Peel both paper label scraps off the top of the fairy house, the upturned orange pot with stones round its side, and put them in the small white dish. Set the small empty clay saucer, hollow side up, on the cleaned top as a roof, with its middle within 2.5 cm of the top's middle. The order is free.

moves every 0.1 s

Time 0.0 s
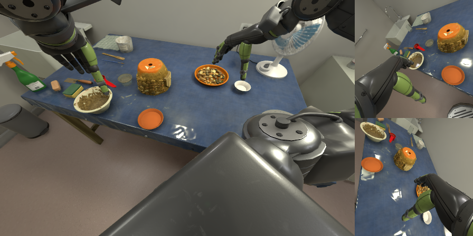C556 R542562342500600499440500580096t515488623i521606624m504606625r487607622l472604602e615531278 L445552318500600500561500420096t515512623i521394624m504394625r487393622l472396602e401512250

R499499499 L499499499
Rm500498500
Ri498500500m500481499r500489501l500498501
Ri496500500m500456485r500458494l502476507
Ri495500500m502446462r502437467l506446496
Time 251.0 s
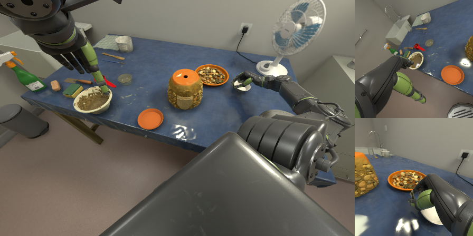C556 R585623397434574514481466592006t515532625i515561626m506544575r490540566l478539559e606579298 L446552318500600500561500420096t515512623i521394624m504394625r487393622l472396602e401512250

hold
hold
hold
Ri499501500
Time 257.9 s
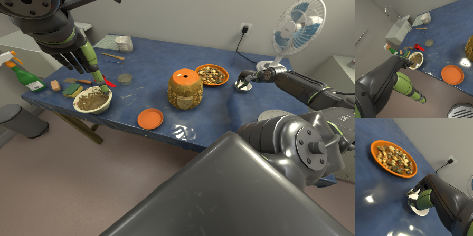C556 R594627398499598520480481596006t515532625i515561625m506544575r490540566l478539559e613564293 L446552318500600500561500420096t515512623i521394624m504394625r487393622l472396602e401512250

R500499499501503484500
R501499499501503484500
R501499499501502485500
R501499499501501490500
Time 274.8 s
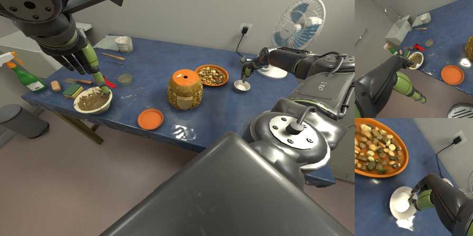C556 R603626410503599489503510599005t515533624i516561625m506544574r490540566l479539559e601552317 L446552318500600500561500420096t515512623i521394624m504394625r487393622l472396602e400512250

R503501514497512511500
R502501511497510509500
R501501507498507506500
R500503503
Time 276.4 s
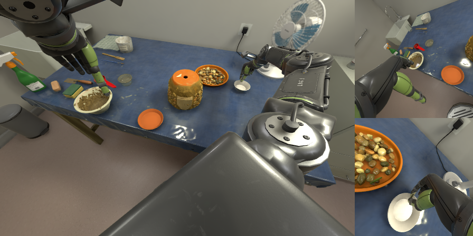C556 R603629415490598486514515598005t515533624i516561625m506544574r490540566l479539559e592555326 L446552318500600500561500420096t515512623i521394624m504394625r487393622l472396602e400512250

R500502499
R500503499499500501500
R501502498
R500501498499500500500
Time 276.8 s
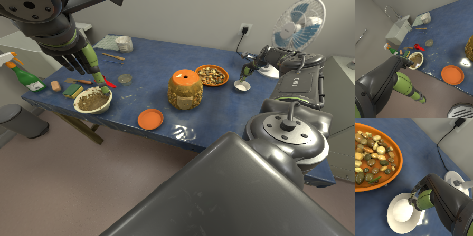C556 R604631415489598485514517598005t515533624i516561625m506544574r490540566l479539559e590557328 L446552318500600500561500420096t515512623i521394624m504394625r487393622l472396602e400512250

hold
hold
hold
hold
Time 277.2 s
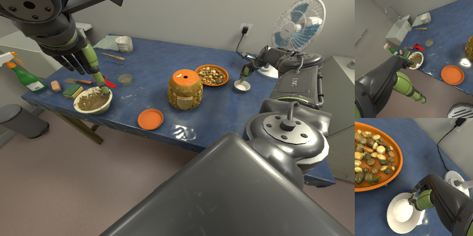C556 R603631415489598484514517598005t515533624i516561625m506544574r490540566l479539559e590557328 L446552318500600500561500420096t515512623i521394624m504394625r487393622l472396602e400512250

R501498498500500502500t500501500i500499500
R502499499501501503500t501507498i501494498m500500499
R501499500501501503500t500503500i500497500m500499500
R501498500501500503500t501507498i501493498m500500499l500500499
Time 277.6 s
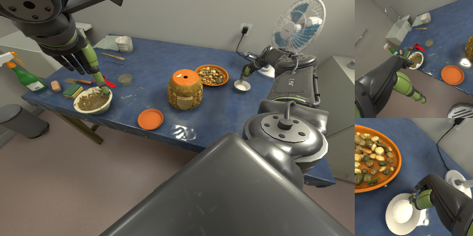C556 R604631416485598485514517598000t516536624i516557625m506544574r490540566l479539559e588558329 L446552318500600500561500420096t515512623i521394624m504394625r487393622l472396602e400512250

R500498499500500502500t501516494i502485494m500500497r500500497l500500497
Rm500500497
Rt501512496i502489496m500500497r500500497l501500497
R499499497t501509497i502492497m500500497r500500497
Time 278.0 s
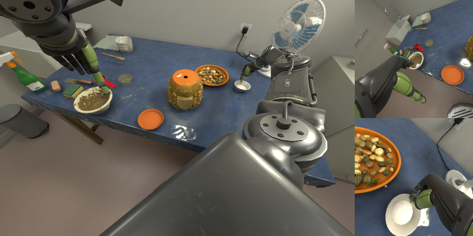C556 R604631416483597485514517598000t516541622i517553623m506544570r491540562l479539556e586560331 L446552318500600500561500420096t515512623i521394624m504394625r487393622l472396602e401512250

Rt501511496i502490496m500500497l500500498
Rt501512496i502489496m500500497r499500497l500500498
Rt501508497i501492497r500500498
Rt500502499i500497499m500500501r500500501l501500500
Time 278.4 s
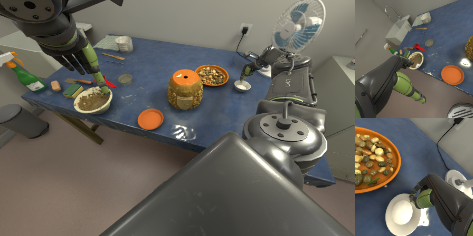C556 R604631416483597485514517598000t516541622i517553624m507544567r490540559l479540554e586560331 L446552318500600500561500420096t515512623i521394624m504394625r487393622l472396602e401512250

Rt500499500i500501500l500500501
Rt500498500i500502500
Rl500500501
hold
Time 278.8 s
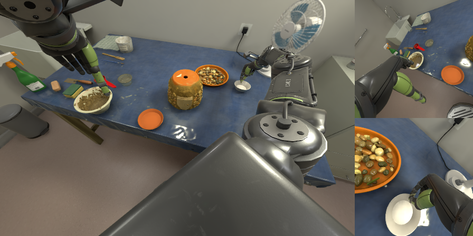C556 R604631416483597485514517598000t516539623i517555624m507544569r491540561l479540555e586560330 L446552318500600500561500420096t515512623i521394624m504394625r487393622l472396602e401512250

hold
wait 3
Rt500498500i499503500
hold
Ri499504500
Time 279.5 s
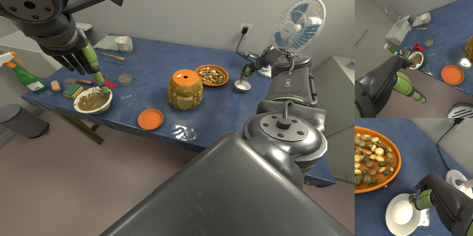C556 R604631416483597485514517598000t516537623i517556623m507544569r491540561l479540555e586560330 L446552318500600500561500420096t515512623i521394624m504394625r487393622l472396602e401512250

hold
hold
Ri500500501
hold
